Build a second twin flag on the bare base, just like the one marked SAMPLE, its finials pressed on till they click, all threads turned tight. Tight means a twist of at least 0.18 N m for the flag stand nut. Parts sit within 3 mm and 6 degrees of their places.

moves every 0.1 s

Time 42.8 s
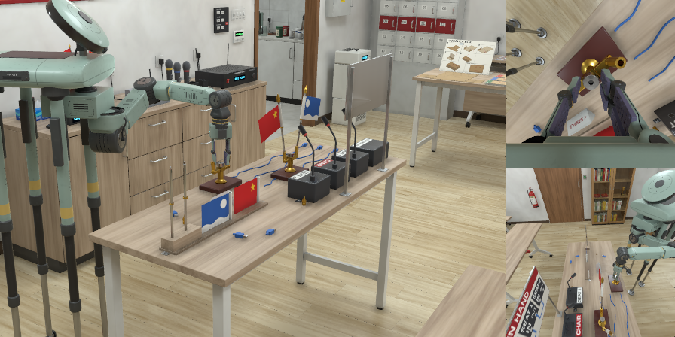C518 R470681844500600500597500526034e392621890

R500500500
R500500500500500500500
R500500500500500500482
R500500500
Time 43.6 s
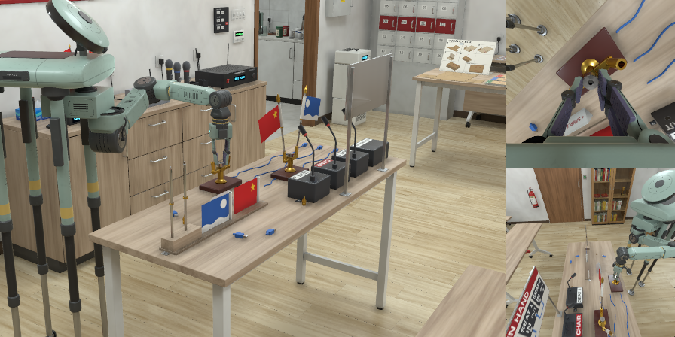C518 R470681844500600500596500528025e392620889

R500500500500504500500
R500500500500524500500
R500500500500546500500e503518505
R500500500500556500500
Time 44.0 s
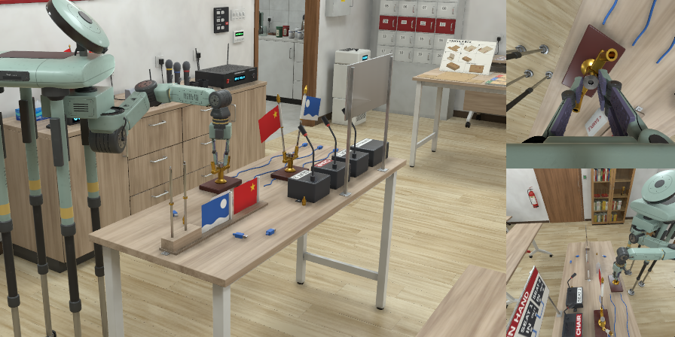C518 R470681844500600500599500483025e392624890

R500500500500557500500
R500500500500557500500
R500500500500559500500
R500500500500558500500
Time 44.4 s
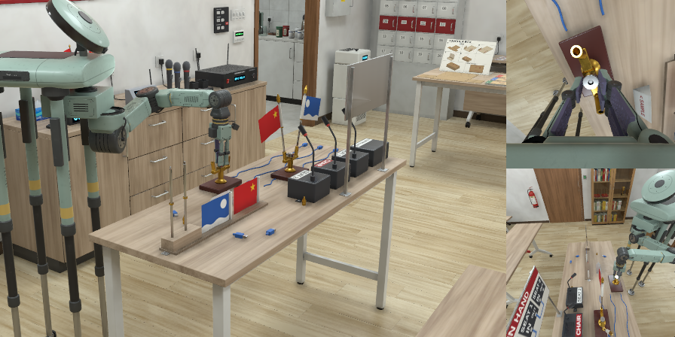C518 R470681844500600500552500414025e394631892

R500500500500558500500
R501500500500559500500e501501500
R501500499500558500500
R500500499500559500500
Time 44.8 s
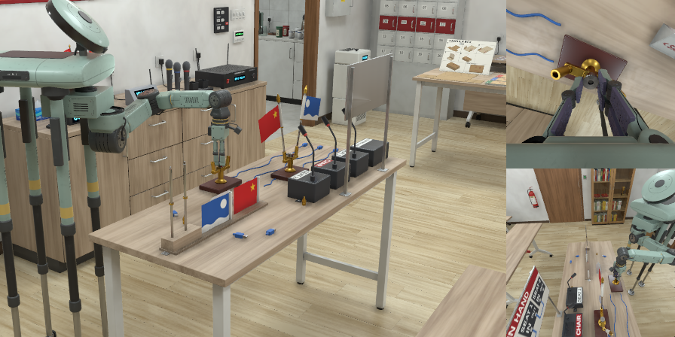C518 R470681844500600500468500405025e394634892

R500500499500559500500e500500500
R500500499500558500500e499494499
R500500499500559500500
R500500499500558500500e500500500
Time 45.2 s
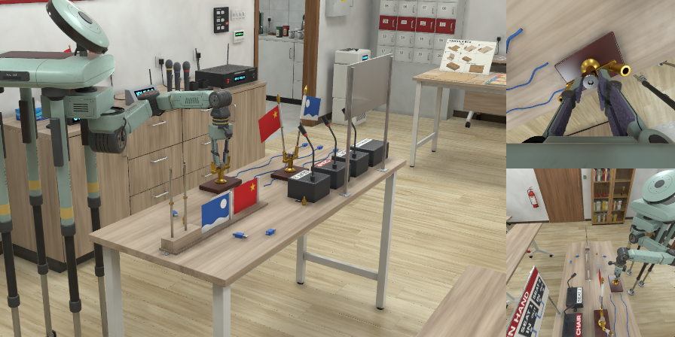C518 R470681844500600500407500462025e395634892

R500500499500559500500e499494499
R500500499500559500500
R500500499500559500500e502504500
R500500499500558500500e499496500
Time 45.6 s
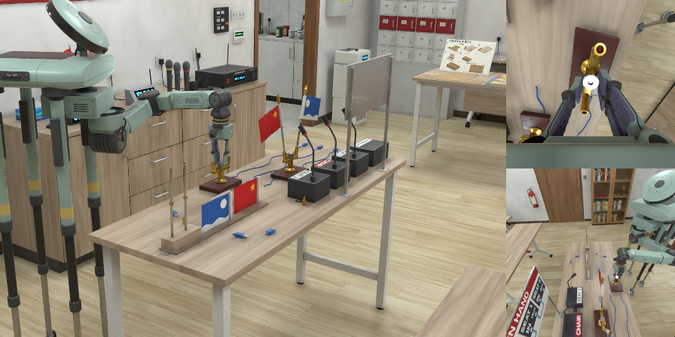C518 R470681844500600500412500547025e395634892

R500501499500558500500
R499501499500558500500
R499501499500558500500e498497500
R499501499500559500500e498493499
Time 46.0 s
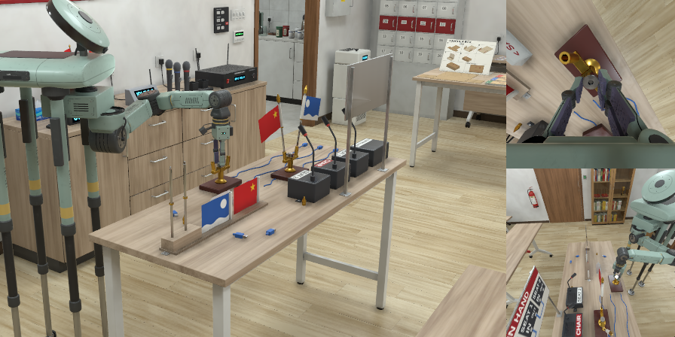C518 R470681844501600500478500597025e395634892

R499501499500554500500
R499501500500534501500
R499500500500513500500
hold
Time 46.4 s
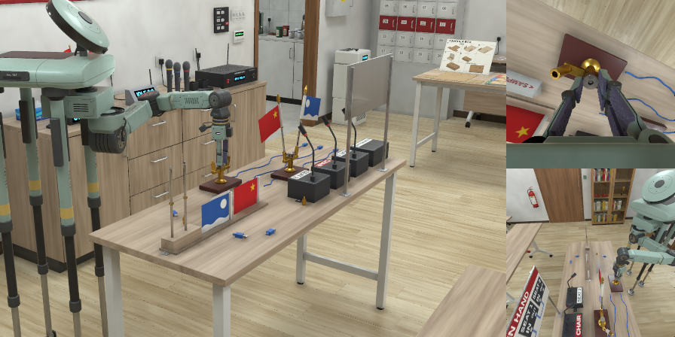C518 R470681844501600500519500598025e395635892

hold
R500500500500500501510
R500500500500500501509
hold
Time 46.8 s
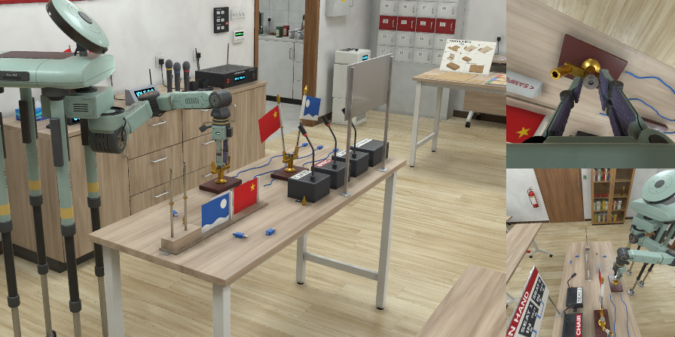C518 R470681844500600500519500598032e395635892

R499500500
R499500500500495500500
R500500500500475500500
R500500500500454500500
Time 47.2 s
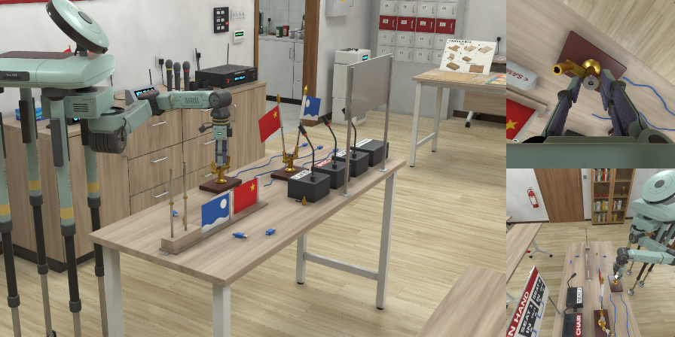C518 R470681844500600500495500600034e395634892

R500500500500445500500
R500500500500442500500
R501500500500442500500
R500500500500442500500
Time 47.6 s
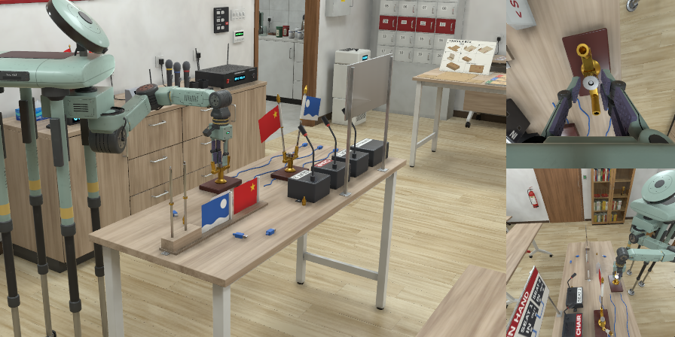C518 R470681844500600500421500562034e393628891

R500500500500441499500
R500500500500442499500
R500500500499442500500
R500500500499442500500e498493498
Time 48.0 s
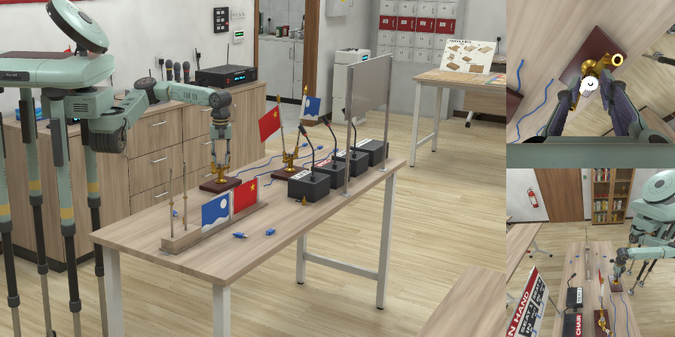C518 R470681844500600500402500479034e392621890

R500499500500442500500e499496499
R500500500500442500500e500500500
R500500500500443500500e500501501
R500500500500442500500
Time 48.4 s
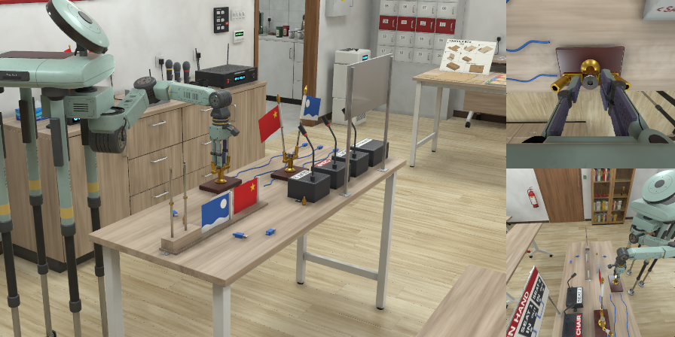C518 R470681844500600500451500413034e392621889

R500500500500443500500e500500500
R500500500500442500500e500501500
R500500500500442500500e500504501
R500500501500442500500e500500500
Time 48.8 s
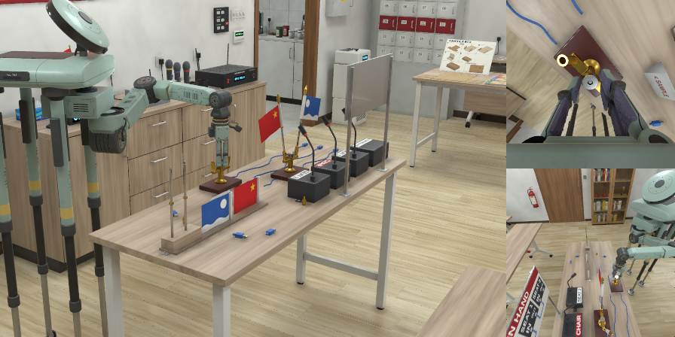C518 R470681844500600500536500407034e392620889

R500500500500442500500e500500500
R500500500500443500500e500502501
R500500500500443500500e499498500
R500500500500442500500e500502501
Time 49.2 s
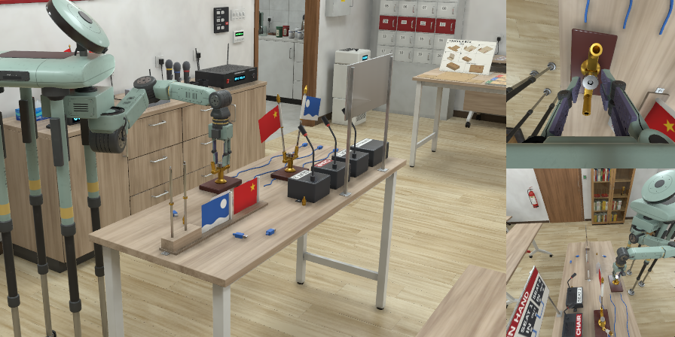C518 R470681844500600500594500466034e392620889

R500500500500442500500
R500500500500445500500e498490497
R500500500500466500500
R500500499500487500500
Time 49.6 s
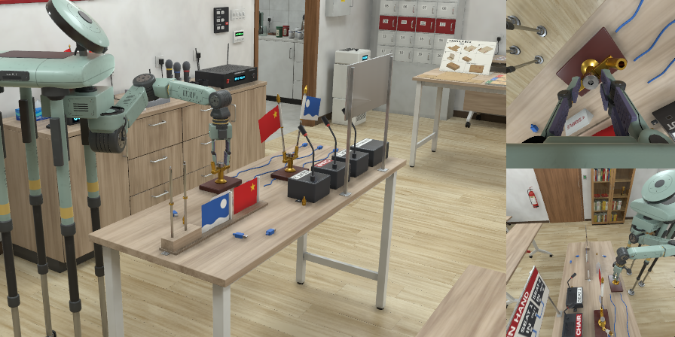C518 R470681844500600500596500528034e391617889

hold
hold
R500500500500501500482
hold
hold
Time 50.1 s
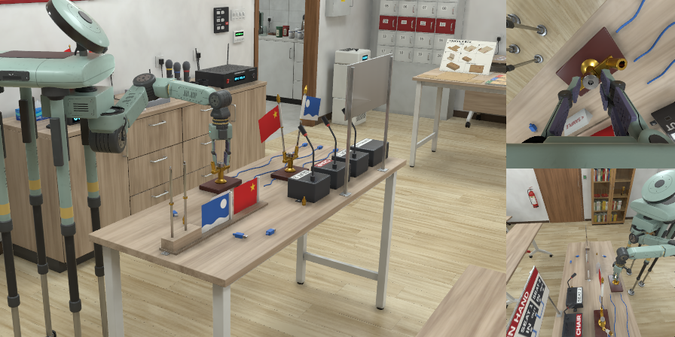C518 R470681844500600500596500528031e391617888

hold
hold
hold
hold
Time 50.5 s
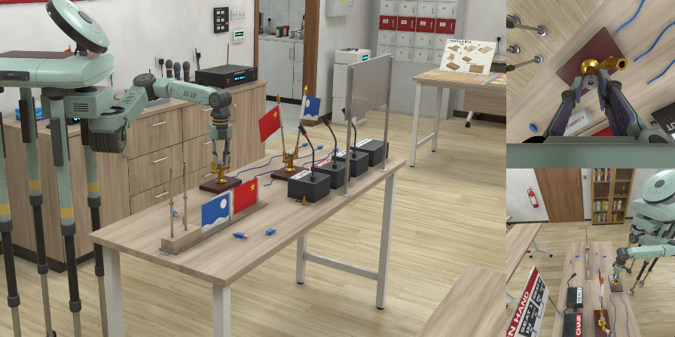C518 R470681844500600500596500528025e391617888

hold
R500500500500504500500
R500500500500524500500
R500500500500545500500
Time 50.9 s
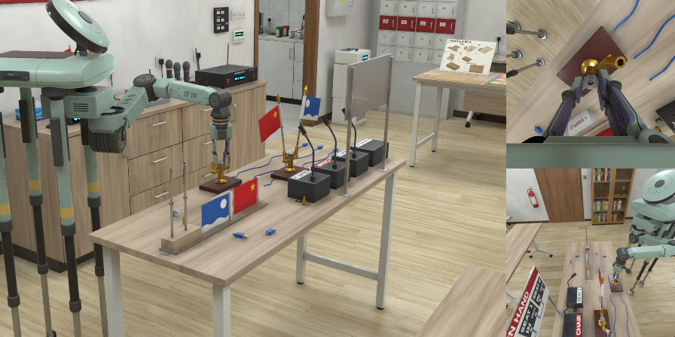C518 R470681844500600500599500514025e391618889

R500500500500556500500
R500500500500558500500
R500500500500557500500
R501500500500558500500e504520504
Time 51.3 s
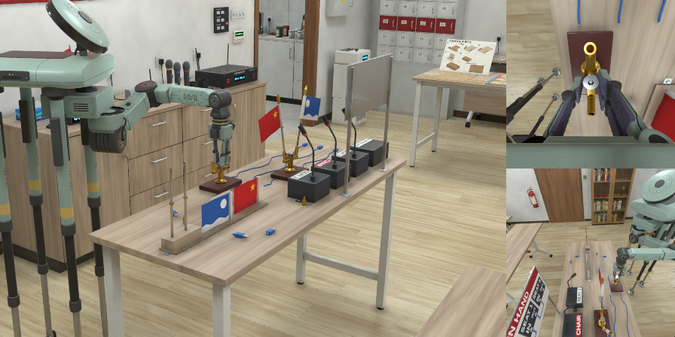C518 R470681844500600500576500435025e393626891

R501500500500558500500
R501500500500559500500
R501500500500558500500
R501500499500558500500
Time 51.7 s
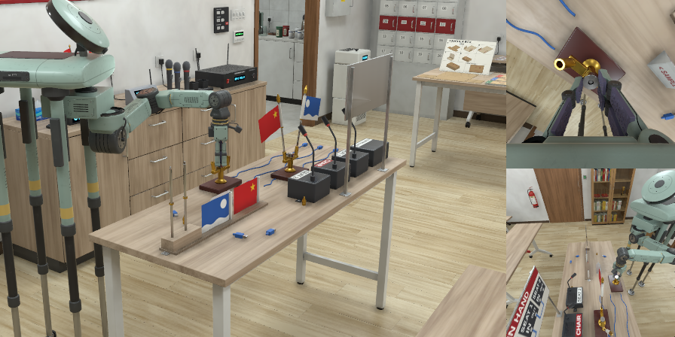C518 R470681844500600500501500400025e394633892

R501500499500559500500e502502500
R501500499500559500500e500498500
R501500499500559500500
R500500499500559500500e500500500
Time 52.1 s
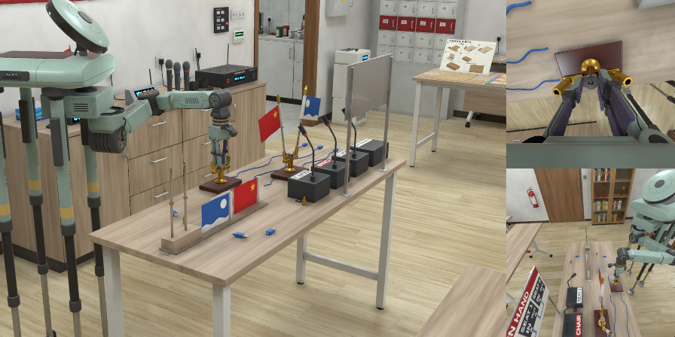C518 R470681844500600500424500435025e395635892

R500500499500558500500e499494499
R500500499500559500500
R500500499500559500500e501506501
R500500498500559500500e499497500
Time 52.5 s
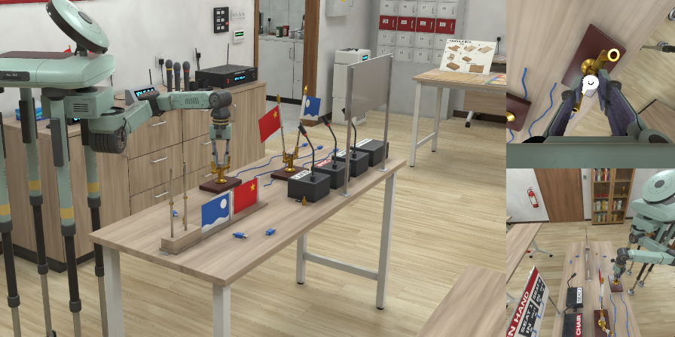C518 R470681844500600500401500515025e395635892

R500500499500559500500
R499500499500558500500e502506500
R499500499500558500500e499495499
R499500499500559500500e499494499
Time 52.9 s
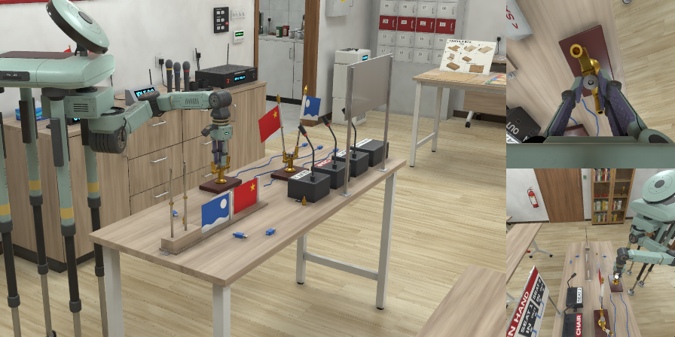C518 R470681844501600500448500586025e395634892

R499500499500558501500
R499500499500555501500
R499500500500534500500
R499500500
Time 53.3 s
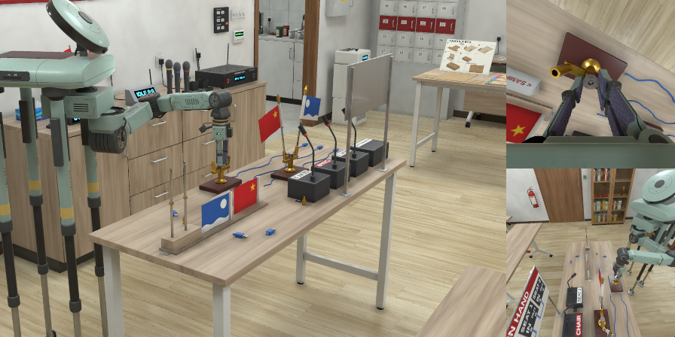C518 R470681844501600500517500599025e395637892

hold
hold
R499500500500500501510
R499500500500500501509
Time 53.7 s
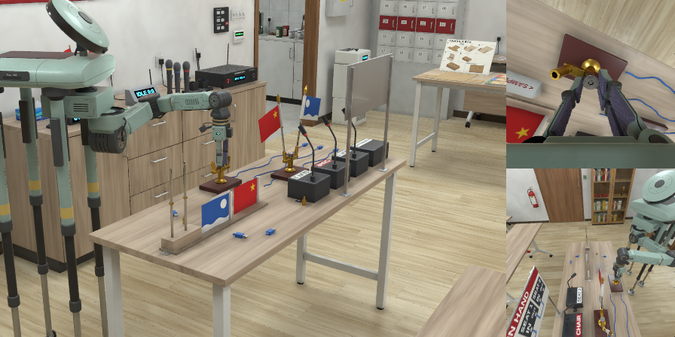C518 R470681844500600500519500598027e395637892

hold
hold
R500500500500487500500
R500500500500464500500
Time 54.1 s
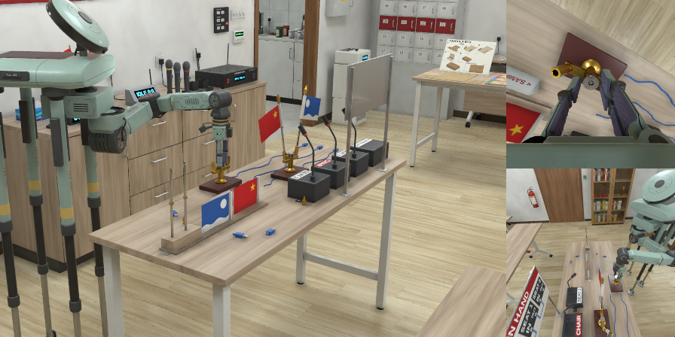C518 R470681844500600500505500600034e395637892

R500500500500448500500
R500500500500443500500
R500500500500441500500
R500500500500442500500
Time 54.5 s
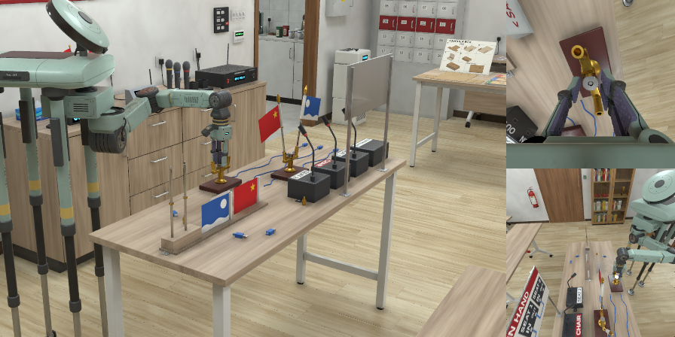C518 R470681844500600500428500570034e394631892

R501500500500441499500
R500499500500441500500
R500500500500441500500e495480496
R500500500500441500500
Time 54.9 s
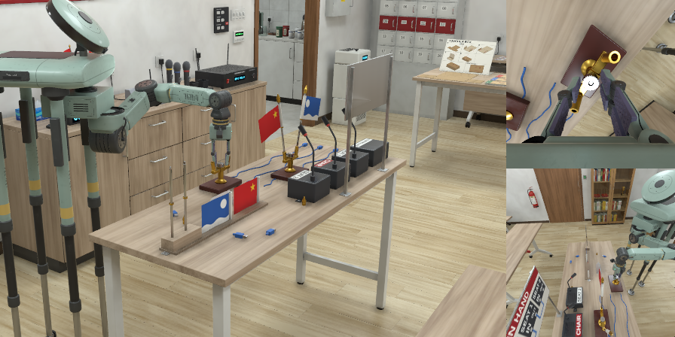C518 R470681844500600501400500490034e393624890

R499500500500442500500
R500499500500443499500e498498500
R500500500500442499500
R500500500499441500500e499502501
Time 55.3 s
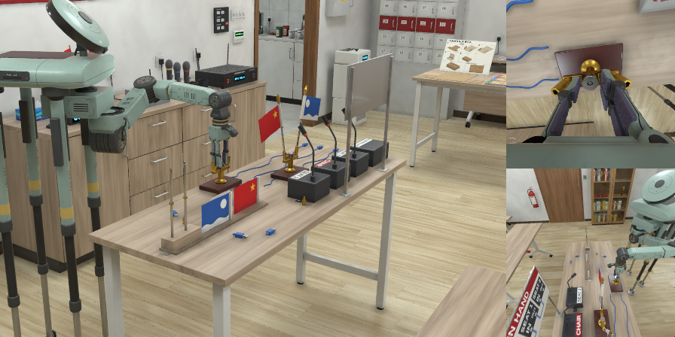C518 R470681844500600500442501418034e392620889

R500500500499443500500e499502501
R500500500500441500500e500500500
R500500501500442500500e501501500
R500500500500442500500e500498499
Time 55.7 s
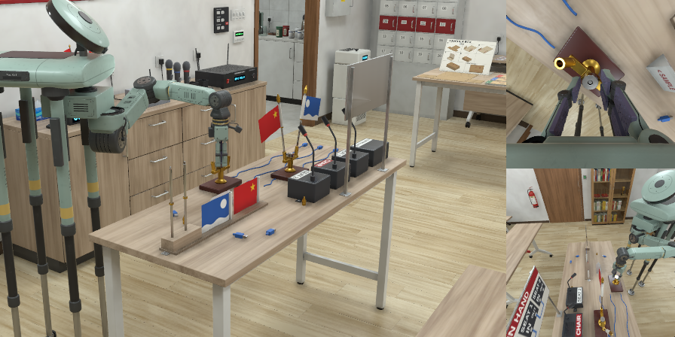C518 R470681844500600500525500403034e391620889

R500500500500443500500e501503501
R500500500500442500500
R500500500500442500500e501503501
R500500500500442500500e501502500
